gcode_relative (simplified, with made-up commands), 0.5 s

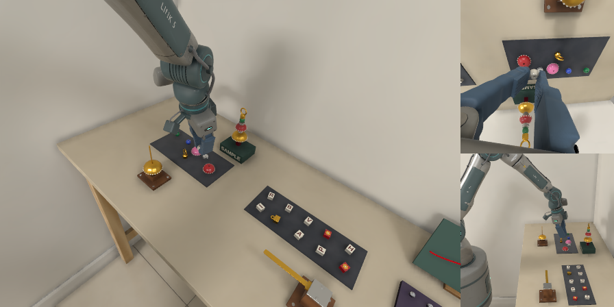R 601 93 87, 26 4 -96, 44 88 16, 15. Camera 192 -191 503, 67 32 -66, 51 -86 10

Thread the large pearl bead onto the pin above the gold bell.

G91 G1 X-70.8 Y57.9 Z44.8 A0.0 B0.0 C0.0 S11.5
